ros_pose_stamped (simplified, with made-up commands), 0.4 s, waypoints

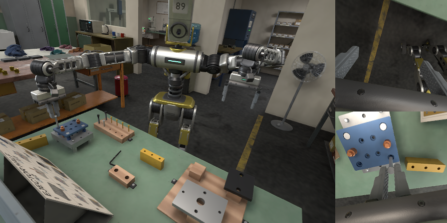R 557 -437 164, 0 1 -100, 96 -29 0, 12. L 366 340 292, 0 0 -100, -26 -97 0, 110. Base. Camera 1112 176 590, -87 -16 -47, -23 97 9
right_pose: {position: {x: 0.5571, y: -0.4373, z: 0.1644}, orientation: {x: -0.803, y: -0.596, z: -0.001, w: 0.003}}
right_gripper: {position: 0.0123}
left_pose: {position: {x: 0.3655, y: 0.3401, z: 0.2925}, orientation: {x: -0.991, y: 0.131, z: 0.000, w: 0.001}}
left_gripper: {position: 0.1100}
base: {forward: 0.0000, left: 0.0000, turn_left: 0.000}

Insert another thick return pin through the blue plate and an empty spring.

right_pose: {position: {x: 0.5570, y: -0.4378, z: 0.1583}, orientation: {x: -0.803, y: -0.596, z: -0.001, w: 0.002}}
right_gripper: {position: 0.0003}
left_pose: {position: {x: 0.3654, y: 0.3403, z: 0.2924}, orientation: {x: -0.991, y: 0.131, z: 0.001, w: 0.001}}
